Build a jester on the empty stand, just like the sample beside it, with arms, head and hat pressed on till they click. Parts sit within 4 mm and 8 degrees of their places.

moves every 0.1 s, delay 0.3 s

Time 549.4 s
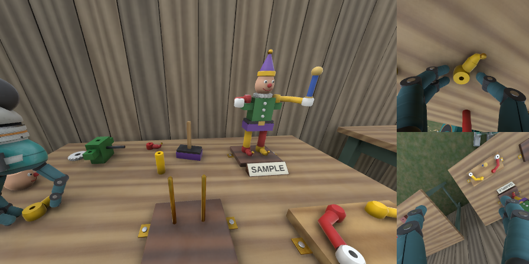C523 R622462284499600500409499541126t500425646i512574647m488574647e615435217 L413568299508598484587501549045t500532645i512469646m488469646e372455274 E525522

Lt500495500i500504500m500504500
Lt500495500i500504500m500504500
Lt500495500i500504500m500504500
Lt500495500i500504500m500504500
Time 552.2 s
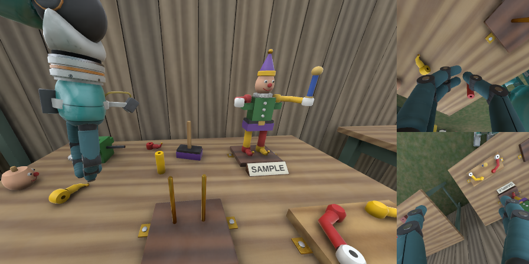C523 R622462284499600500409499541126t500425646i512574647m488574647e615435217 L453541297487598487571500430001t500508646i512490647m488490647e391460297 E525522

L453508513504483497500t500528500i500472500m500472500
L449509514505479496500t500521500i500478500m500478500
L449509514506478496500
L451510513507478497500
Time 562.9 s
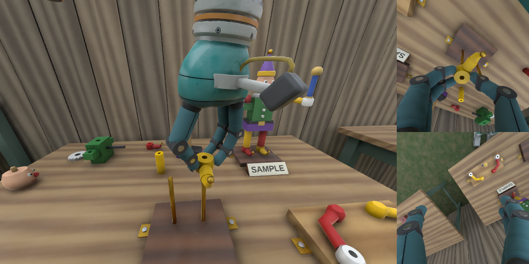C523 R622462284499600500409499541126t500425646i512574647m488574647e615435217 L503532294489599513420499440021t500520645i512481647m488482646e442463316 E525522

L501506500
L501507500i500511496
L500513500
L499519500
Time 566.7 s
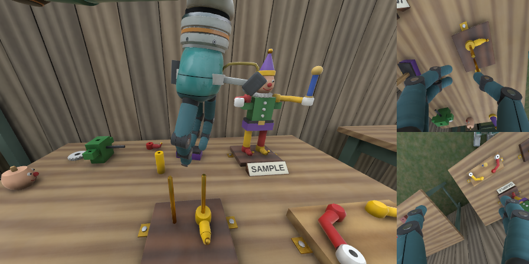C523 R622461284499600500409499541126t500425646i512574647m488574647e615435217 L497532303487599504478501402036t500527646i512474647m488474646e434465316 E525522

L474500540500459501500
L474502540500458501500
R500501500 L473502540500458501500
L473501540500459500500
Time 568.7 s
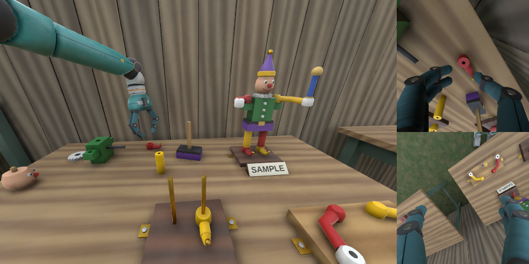C523 R622462284499600500409499541126t500425646i512574647m488574647e615435217 L448556373513599489560501580036t500527646i512474647m488474646e415478312 E525522

hold
L500503500t500505500i500495500m500495501
L500506501
L500509501m500496500
L500511501
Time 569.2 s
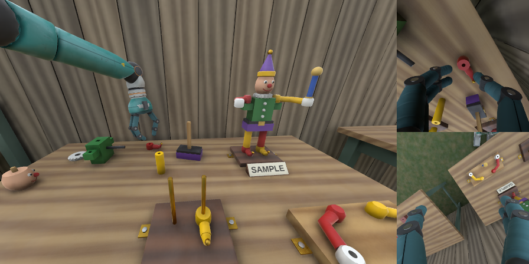C523 R622462284499600500409499541126t500425646i512574647m488574647e615435217 L449558373513599490560500580036t500527646i512474647m488474646e415480312 E525522

L500514502
L500516502
L500515501
L500513500
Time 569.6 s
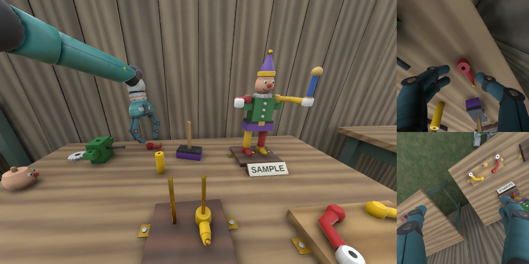C523 R622462284499600500409499541126t500425646i512574647m488574647e615435217 L448561373513599490560501580046t500532646i512469647m488469647e417482312 E525522

L500507500
hold
hold
hold
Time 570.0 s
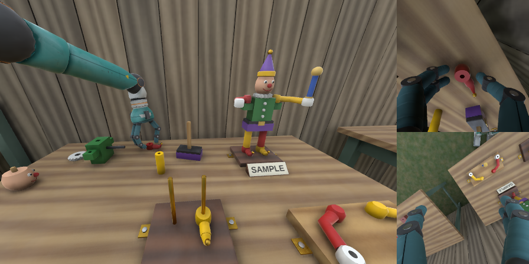C523 R622462284499600500409499541126t500425646i512574647m488574647e615435217 L448567374513599490560501580046t500532646i512469647m488469646e419486312 E525522

Lt500494500i500505500m500505500
hold
Lt500494500i500505500
Lt500494500i500505500m500505500
Lt500494500i500505500m500505500
Lt500494500i500505500
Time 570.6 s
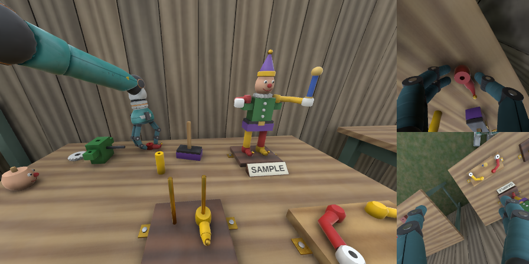C523 R622462284499600500409499541126t500425646i512574647m488574647e615435217 L448568374513599490560500580039t500528646i512472647m488472646e419486312 E525522

Lt500494500i500505500m500505500
Lt500494500i500505500m500504500
Lt500499500i500505500m500499500
Li500502500m500499500
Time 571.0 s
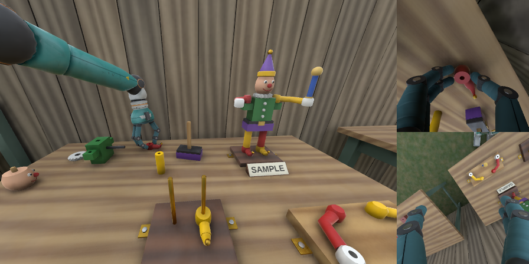C523 R622462284499600500409499541126t500425646i512574647m488574647e615435217 L449568374513599490560500580027t500521646i512477647m488477646e419486312 E525522

Lt500494498i500503499m500504499
Lt500489496i500505498m500508498
Lt500491497i500504498m500506498
Lt500492497i500505498m500507498
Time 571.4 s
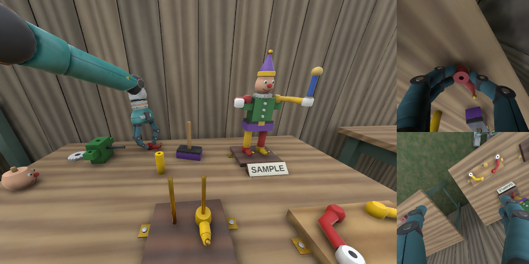C523 R622462284499600500409499541126t500425646i512574647m488574647e615435217 L449568374513599490560500580024t500520646i512481647m488477647e419486312 E525522

L500492500t500492497i500506498
L501477499
L503463494500503500500
L505457487499508500500t500491497m500508498
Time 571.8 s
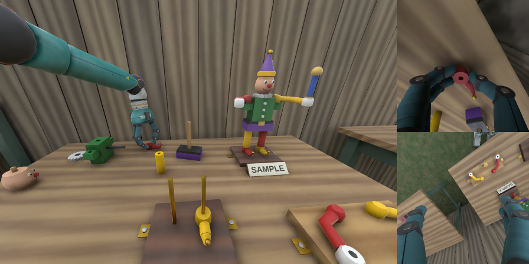C523 R622462284499600500409499541126t500425646i512574647m488574647e615435217 L448568374513599490560500580021t500518646i512481647m488478647e419486312 E525522

L510458478499514500500e482470495
L516464469500519500500i500507498
L519473462500522500500t500490497
L521481457499523500500t500489496i500508497m500509497
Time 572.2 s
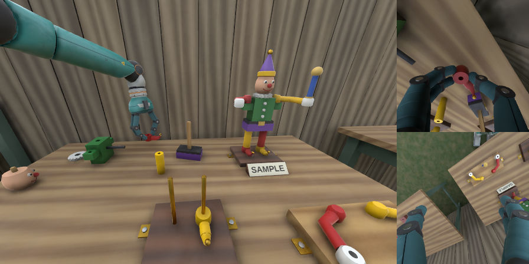C523 R622462284499600500409499541126t500425646i512574647m488574647e615435217 L450554371512599489565501576021t500518646i512481646m488478647e414478312 E525522

L522486455499523500500m500510497
L523488454499524500500
L524489454499524500500
L523489454499523500500
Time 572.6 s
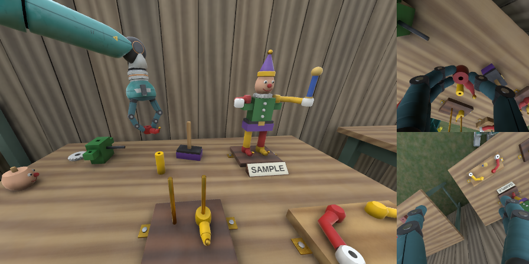C523 R622462284499600500409499541126t500425646i512574647m488574647e615435217 L457542356508599486585501553021t500517646i512481646m488478647e406468308 E525522

L523489454499522500500
L523489454499523500500
L523490454499523500500e510493504
L523489454500523500500
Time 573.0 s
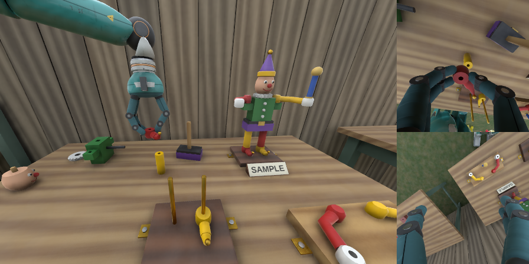C523 R622462284499600500409499541126t500425646i512574647m488574647e615435217 L468537336502599484598501521021t500518646i512481646m488478646e404465307 E525522

L523489454499523500500
L523489454499522500500
L523490456499519500500
L521493458499515500500
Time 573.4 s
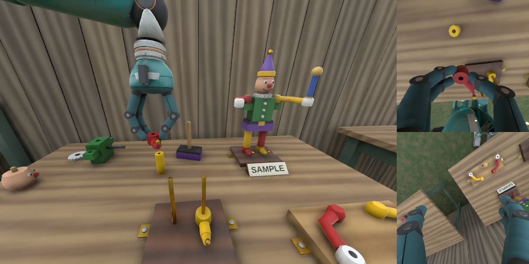C523 R622462284499600500409499541126t500425646i512574647m488574647e615435217 L478532316496599484599501486021t500518646i512481646m488478646e408462308 E525522

L516500466499509499500
L509512480500504499500
L504515492e508505503
L501509498499500500500
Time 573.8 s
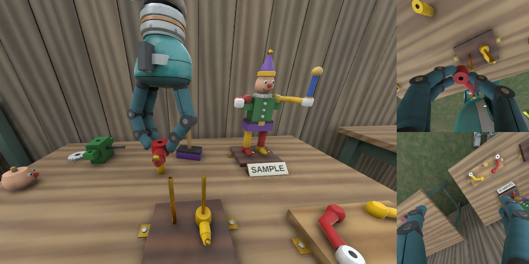C523 R622462284499600500409499541126t500425646i512574647m488574647e615435217 L487528298492599485591501459021t500518646i512481646m488478646e418461312 E525522

hold
L500499500
hold
L501502501500501501500
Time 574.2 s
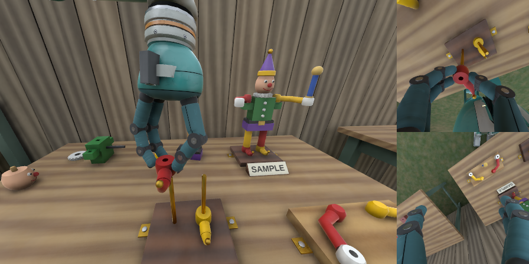C523 R622462284499600500409499541126t500425646i512574647m488574647e615435217 L490532292492599485589501455021t500518646i512481646m488478646e422463314 E525522

L503506504499502501500
L503508504499502501500
L501507502
L500505500
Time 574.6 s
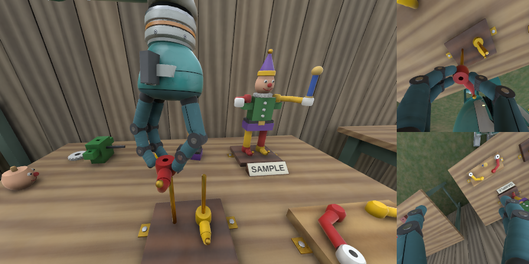C523 R622461284499600500409499541126t500425646i512574647m488574647e615435217 L490532292491598485589501455021t500518646i512481646m488478646e423463314 E525522

L500506500
L500510500
L500516500
L500522500
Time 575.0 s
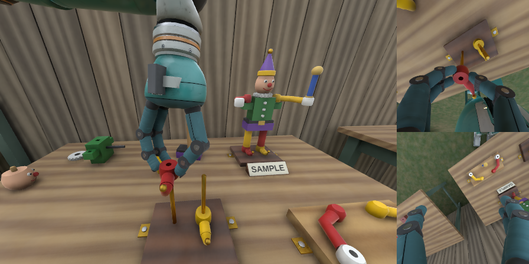C523 R622462284499600500409499541126t500425646i512574647m488574647e615435217 L491535293490598484588501453021t500518646i512481646m488478646e424465314 E525522

L500526500
L500527500
L500527500
L500527500
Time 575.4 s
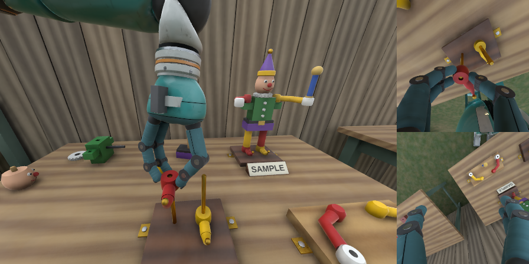C523 R622462284499600500409499541126t500425646i512574647m488574647e615435217 L491542293490598484588501453021t500518646i512481646m488478646e424469315 E525522

L500527500
L500525500
L500522500e504510500
L500515500
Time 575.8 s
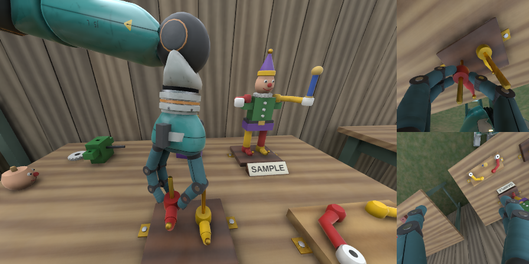C523 R622462284499600500409499541126t500425646i512574647m488574647e615435217 L491553293490598484588501453021t500518646i512481646m488478646e426476315 E525522

L500506500
hold
hold
Lt500494498i500504499m500505499
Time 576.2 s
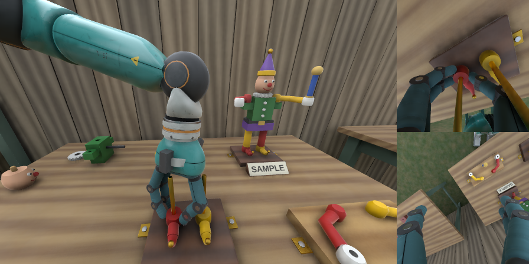C523 R622462284499600500409499541126t500425646i512574647m488574647e615435217 L491563293490598484588501453021t500518646i512481646m488478646e427480315 E525522

L500500500t500499500i500501500m500501500
Lt500502500i500499500m500498500
Lt500503500i500497500m500497500
Lt500504500i500496500m500496500
Lt500508500i500494500m500495500
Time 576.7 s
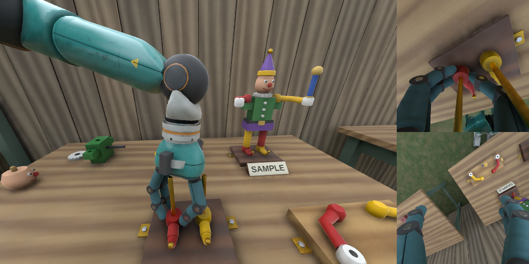C523 R622461284499600500409499541126t500425646i512574647m488574647e615435217 L491563293490598484588501453022t500518646i512481646m488478647e427481315 E525522

Li500496500m500498500
Lm500501500
Lt500501500
Lm500501500
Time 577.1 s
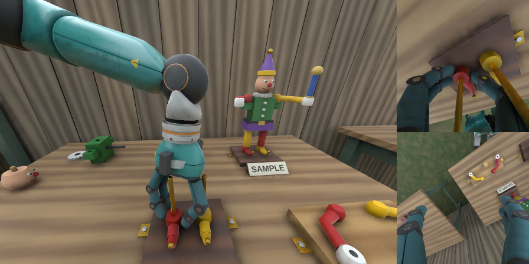C523 R622462284499600500409499541126t500425646i512574647m488574647e615435217 L491563293490598484588501453033t500525646i512476647m488473647e427481315 E525522

L501491501
L502476502
L502461504500499500500
L503451505501498499500t500500499
L503447506501496499500
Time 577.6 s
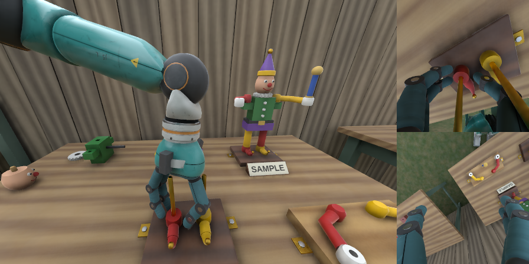C523 R622462284499600500409499541126t500425646i512574647m488574647e615435217 L491562293490598484588501453035t500527646i512474647m488474647e427480315 E525522

L503446505502494499500e494468497
L503446505503493499500e495467496
L503446505503494499500e495469495
L499450511502494499500
